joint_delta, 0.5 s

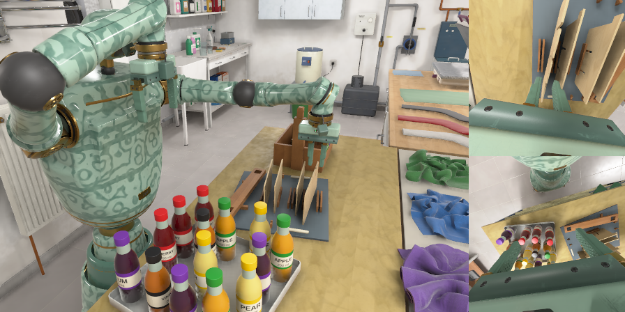R joints 135 31 -78 112 -97 131 -138, 333 -102 1207, 0 0 -100, 0 100 0, 110. L joints 97 15 -68 43 118 -127 -16, 658 199 996, 0 0 -100, -100 -6 0, 22. Torso joints 282. Base. Camera 826 -724 1440, -39 82 -42, 91 42 -2

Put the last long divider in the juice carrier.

L505443498465488512515500
